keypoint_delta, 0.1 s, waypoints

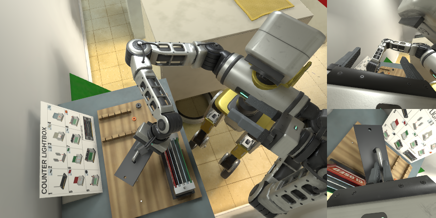R -109 724 208, -54 83 -14, -79 -44 43, 10. L 175 415 217, -72 6 69, 61 53 59, 110. Base. Camera 1845, -2 89 46, 100 3 0

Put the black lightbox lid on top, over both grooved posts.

R557485510512496471524506452 L500500500501499500500500500 B500500500
